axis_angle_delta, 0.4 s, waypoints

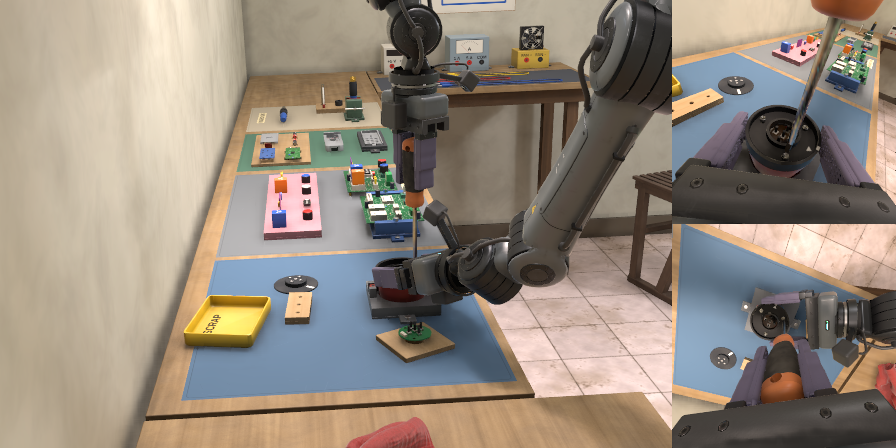R 329 46 209, 0 2 -100, -49 87 1, 33. L 342 30 59, 42 -85 -32, -89 -45 0, 81. Base. Camera 506 1176 544, -5 -94 -33, -100 7 -4

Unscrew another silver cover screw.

right position: 0.0 0.0 -1.2; rotation: 0.00 -0.02 1.00 2.0; gripper: 2.0
left position: 0.0 0.0 0.0; rotation: -0.18 0.98 0.10 0.1; gripper: 7.2
base: 0.0 0.0 0.0
